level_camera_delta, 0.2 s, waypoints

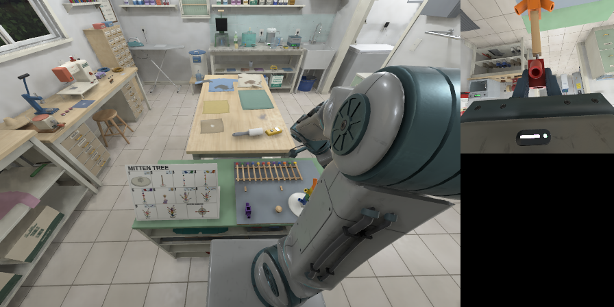R 389 444 369, 71 70 -6, 8 0 100, 26. Base. Camera 1604, 0 72 69, 100 0 0

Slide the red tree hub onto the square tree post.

R501506501501500500474 B500500500
